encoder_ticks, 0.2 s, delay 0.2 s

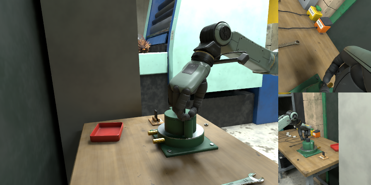R joints -11 21 92 6 -77 -20, 691 154 915, 5 -10 -99, 87 49 0, 0, tips 21 42 129, 25 68 130, 8 54 78, -13 51 69. Torso joints 693. Camera 896 643 1110, -14 -97 -21, -99 15 -5
1920,2291,3099,2116,1174,1824,0,21,42,129,25,68,130,8,54,78,-13,51,69,693

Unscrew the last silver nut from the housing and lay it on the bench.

1955,2311,3067,2234,1149,1643,0,21,43,128,25,68,129,8,54,77,-13,51,68,692
